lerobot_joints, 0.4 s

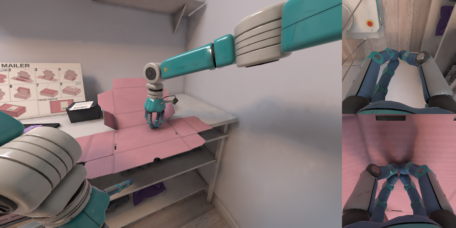R joints 79 25 -82 53 -90 69 86, 593 -123 816, 8 8 -99, -72 69 0, 7, tips 0 -10 123, 9 0 123, 0 10 123, -10 0 123. L joints 87 25 -113 110 -118 51 160, 328 59 736, 9 -9 -99, 69 72 0, 4, tips 0 9 123, 9 0 123, 0 -9 123, -100 0 105. Torso joints 425. Base. Head -21 23. Camera 161 -33 1053, 86 -33 -39, -36 -93 0
{"right_j1.pos": 79.2, "right_j2.pos": 25.2, "right_j3.pos": -82.1, "right_j4.pos": 52.8, "right_j5.pos": -90.4, "right_j6.pos": 69.2, "right_j7.pos": 86.5, "right_grip.pos": 5, "right_thumb_x.pos": 0.0, "right_thumb_y.pos": -10.1, "right_thumb_z.pos": 123.1, "right_index_x.pos": 9.3, "right_index_y.pos": 0.0, "right_index_z.pos": 122.8, "right_middle_x.pos": 0.0, "right_middle_y.pos": 10.2, "right_middle_z.pos": 123.2, "right_ring_x.pos": -10.2, "right_ring_y.pos": 0.0, "right_ring_z.pos": 122.9, "left_j1.pos": 86.5, "left_j2.pos": 25.0, "left_j3.pos": -112.8, "left_j4.pos": 110.2, "left_j5.pos": -118.0, "left_j6.pos": 50.7, "left_j7.pos": 160.4, "left_grip.pos": 3, "left_thumb_x.pos": 0.0, "left_thumb_y.pos": 8.7, "left_thumb_z.pos": 123.5, "left_index_x.pos": 9.1, "left_index_y.pos": 0.0, "left_index_z.pos": 123.4, "left_middle_x.pos": 0.0, "left_middle_y.pos": -8.9, "left_middle_z.pos": 123.2, "left_ring_x.pos": -99.7, "left_ring_y.pos": 0.0, "left_ring_z.pos": 105.1, "t1.pos": 424.9, "forward.pos": 0.0, "left.pos": 0.0, "turn_left.pos": 0.0, "pan.pos": -21.3, "tilt.pos": 23.2}

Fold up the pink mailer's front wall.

{"right_j1.pos": 78.1, "right_j2.pos": 24.2, "right_j3.pos": -82.4, "right_j4.pos": 51.4, "right_j5.pos": -90.3, "right_j6.pos": 68.5, "right_j7.pos": 85.6, "right_grip.pos": 10, "right_thumb_x.pos": 0.0, "right_thumb_y.pos": -12.6, "right_thumb_z.pos": 124.2, "right_index_x.pos": 34.8, "right_index_y.pos": 0.0, "right_index_z.pos": 130.3, "right_middle_x.pos": 0.0, "right_middle_y.pos": 13.5, "right_middle_z.pos": 124.2, "right_ring_x.pos": -10.0, "right_ring_y.pos": 0.0, "right_ring_z.pos": 123.7, "left_j1.pos": 86.1, "left_j2.pos": 25.2, "left_j3.pos": -112.6, "left_j4.pos": 105.0, "left_j5.pos": -114.4, "left_j6.pos": 48.7, "left_j7.pos": 154.2, "left_grip.pos": 3, "left_thumb_x.pos": 0.0, "left_thumb_y.pos": 8.8, "left_thumb_z.pos": 123.0, "left_index_x.pos": 9.2, "left_index_y.pos": 0.0, "left_index_z.pos": 122.7, "left_middle_x.pos": 0.0, "left_middle_y.pos": -9.3, "left_middle_z.pos": 123.3, "left_ring_x.pos": -99.5, "left_ring_y.pos": 0.0, "left_ring_z.pos": 105.4, "t1.pos": 424.4, "forward.pos": 0.0, "left.pos": 0.0, "turn_left.pos": 0.0, "pan.pos": -21.3, "tilt.pos": 23.1}
